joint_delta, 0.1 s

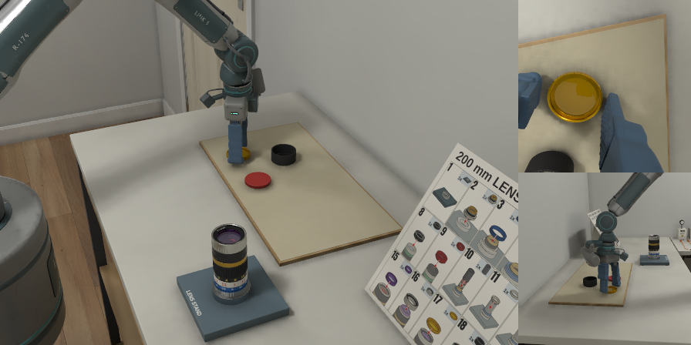R joints -14 46 90 9 39 36, 639 171 30, 6 11 -99, 49 86 13, 65. Torso joints 163. Base. Camera 172 -1038 757, 33 78 -53, 92 -40 0

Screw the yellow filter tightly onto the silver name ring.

R500503501501495498500 B500500500
